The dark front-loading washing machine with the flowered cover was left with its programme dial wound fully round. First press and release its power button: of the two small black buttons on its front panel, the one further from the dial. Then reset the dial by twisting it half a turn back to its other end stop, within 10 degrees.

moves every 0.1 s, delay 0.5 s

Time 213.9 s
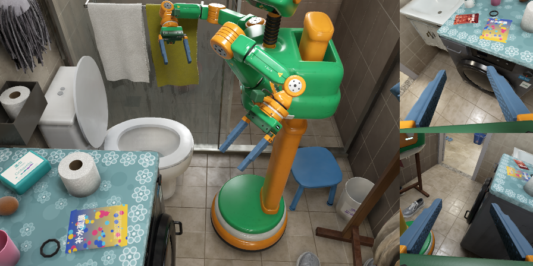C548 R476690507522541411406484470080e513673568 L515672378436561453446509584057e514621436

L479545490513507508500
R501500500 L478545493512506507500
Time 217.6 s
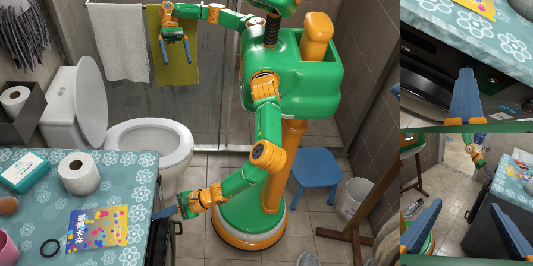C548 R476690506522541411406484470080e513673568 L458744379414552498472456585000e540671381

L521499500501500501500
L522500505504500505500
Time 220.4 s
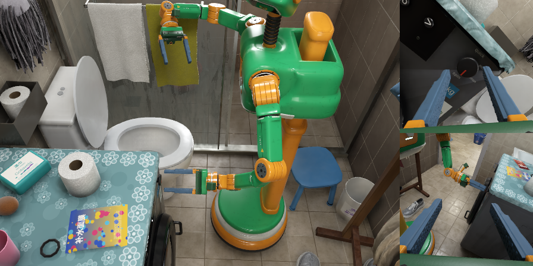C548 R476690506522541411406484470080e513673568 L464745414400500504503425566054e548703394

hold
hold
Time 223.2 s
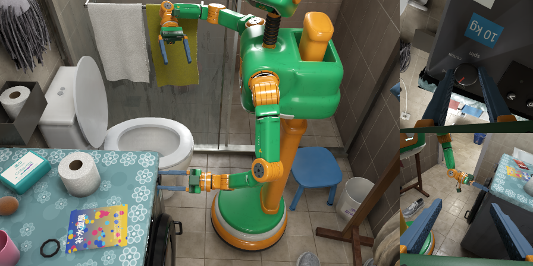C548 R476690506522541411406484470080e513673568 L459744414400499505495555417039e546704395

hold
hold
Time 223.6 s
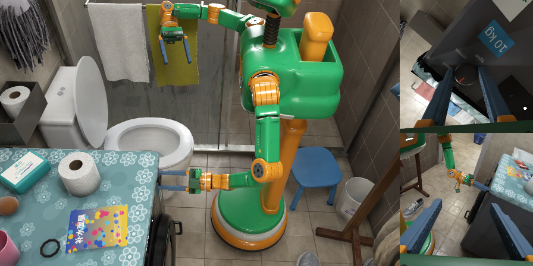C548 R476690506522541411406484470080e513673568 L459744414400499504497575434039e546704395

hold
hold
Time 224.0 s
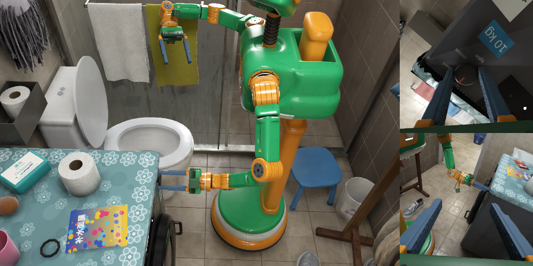C548 R476690506522541411406484470080e513673568 L459744414400500504497575434039e546704395

L521500500500500500526
L535499500
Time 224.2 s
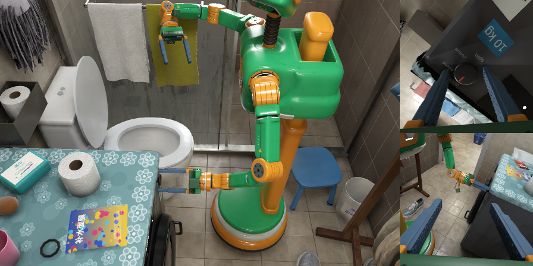C548 R476690506522541411406484470080e513673568 L459744414400500504498575434054e546704395

L543499499
L545499499
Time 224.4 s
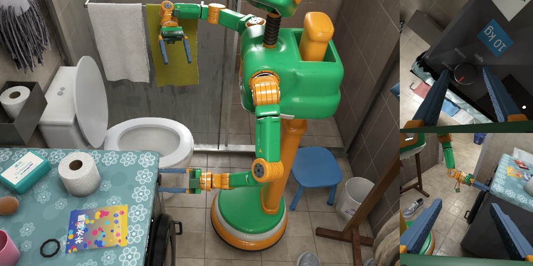C548 R476690506522541411406484470080e513673568 L459744414400500503498575434054e546704395

L542499499
L532499499
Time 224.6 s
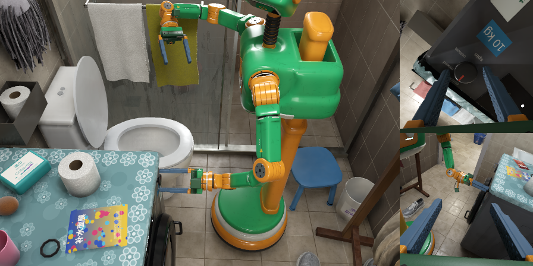C548 R476690506522541411406484470080e513673568 L463744414400501504498575434076e549703394

L522500500
L511500500
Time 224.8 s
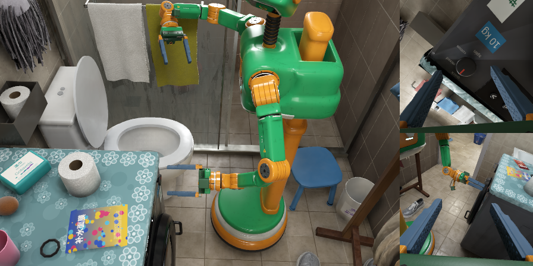C548 R476690506522541411406484470080e513673568 L469744414400501503498575434080e550702393

hold
hold
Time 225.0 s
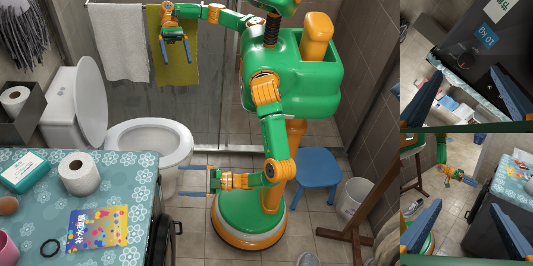C548 R476690506522541411406484470080e513673568 L480744413400501503499575434080e555698392

hold
hold
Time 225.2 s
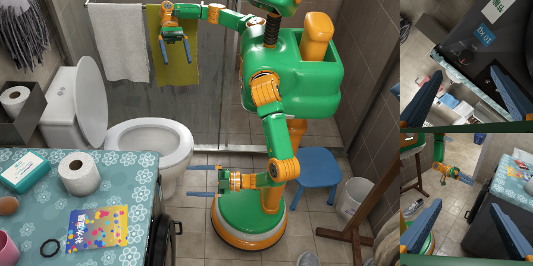C548 R476690506522541411406484470080e512673568 L485744413400501503499575434080e556698391

hold
hold
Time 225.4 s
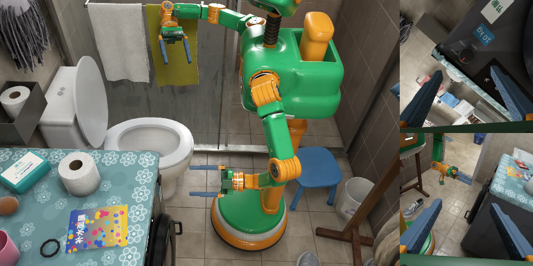C548 R476690506522541411406484470080e512673568 L486744413400501503498575434080e557697392

hold
hold
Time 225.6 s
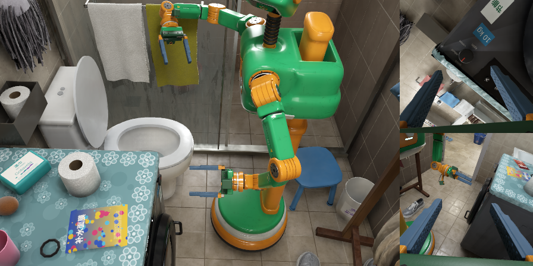C548 R476690506522541411406484470080e512673568 L486744413400501503498575434080e557698392

hold
hold
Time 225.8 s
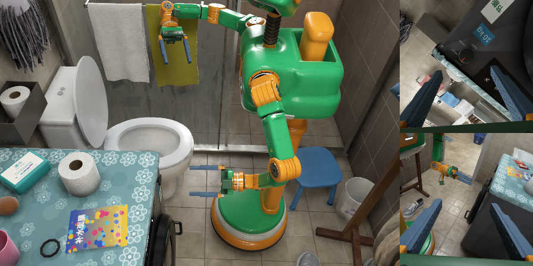C548 R476690506522541411406484470080e512673568 L486744413400500503498575434080e557698392

hold
hold
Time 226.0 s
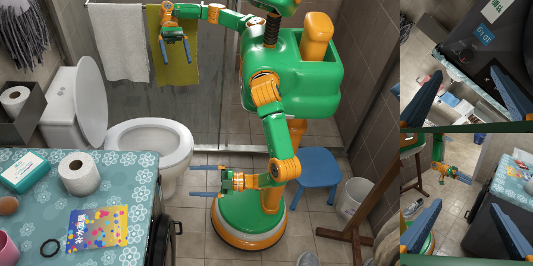C548 R476690506522541411406484470080e512673568 L486744413400500503498575434080e557698392

hold
hold
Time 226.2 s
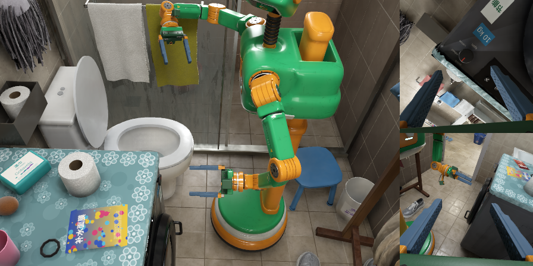C548 R476690506522541411406484470080e512673568 L486744413400500503498575434080e557698392

done
